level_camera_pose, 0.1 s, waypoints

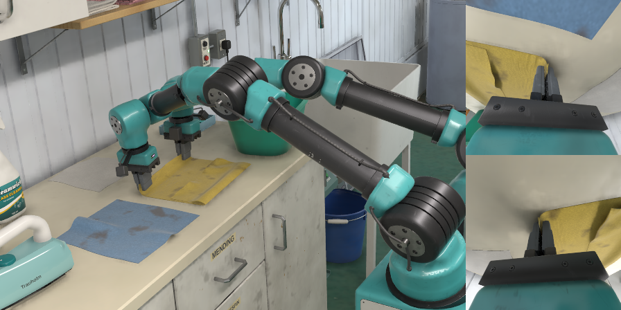R -193 712 1858, -1 100 -5, 91 -1 -42, 3. L -285 710 1658, 8 99 10, -90 3 43, 3. Camera 1635, -3 36 93, 100 7 0
R452678715499600495591499458003 L429677665508599510410503543003

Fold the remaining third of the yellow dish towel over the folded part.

R453675714499600494591499458000 L430675664508599510410503544005
